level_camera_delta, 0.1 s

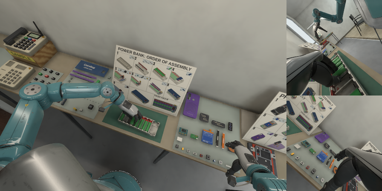R 382 613 76, 0 100 0, 33 0 94, 96, tips 15 -12 123, 21 106 124, 4 106 125. L -17 726 291, 19 98 -9, -90 21 39, 13, tips 15 -32 125, 21 -61 126, 4 -61 125. Base. Camera 1620, 4 86 52, 100 -5 0

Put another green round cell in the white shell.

R500500500t500500500 L499502500499499492487t500497499i500502499m500501499 B500500500
